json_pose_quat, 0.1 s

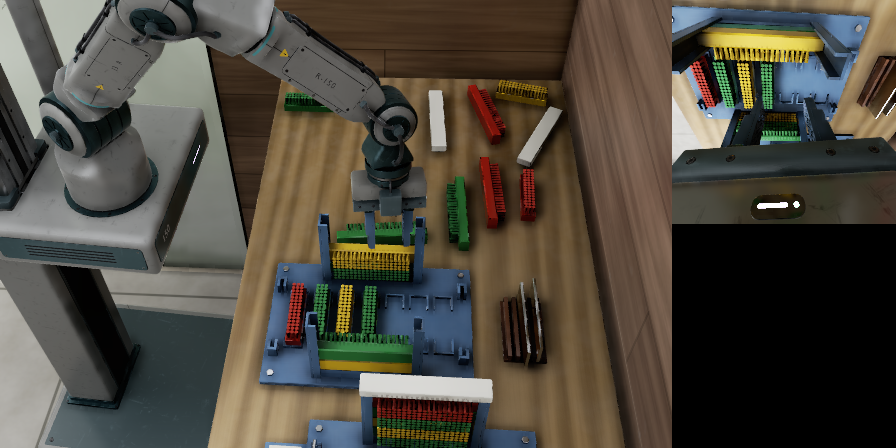R 561 -87 974, 3 -19 -98, 98 20 0, 44. Base. Camera 636 -889 1928, -13 65 -75, 99 15 -4
{"arm": {"position": [0.561, -0.087, 0.974], "rotation": [0.075, 0.630, 0.770, -0.064], "gripper": 0.044}, "base": [0.000, 0.000, 0.000]}

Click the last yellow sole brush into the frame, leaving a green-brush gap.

{"arm": {"position": [0.581, -0.044, 0.994], "rotation": [0.078, 0.589, 0.802, -0.060]}}
